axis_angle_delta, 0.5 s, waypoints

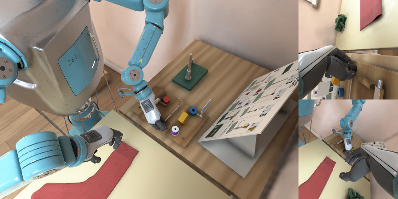R 387 -300 976, 0 0 -100, 38 93 0, 41, tips 15 19 124, 24 74 126, 6 75 125. L 479 -75 810, 38 23 -90, -54 84 -1, 22, tips 15 -25 124, 24 -62 127, 7 -62 125. Base. Camera 607 -470 1507, -24 56 -79, 95 31 -7

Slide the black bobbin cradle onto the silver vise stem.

right position: 0.0 0.0 0.0; rotation: -0.43 0.55 -0.72 0.1; gripper: 4.1; thumb: 0.0 0.0 0.0; index: 0.0 0.0 0.0; middle: 0.0 0.0 0.0
left position: -0.1 0.2 0.8; rotation: 0.81 0.58 0.01 0.5; gripper: 0.2; thumb: 0.3 -2.6 -0.8; index: -0.3 1.5 -0.6; middle: -0.1 1.1 -0.4
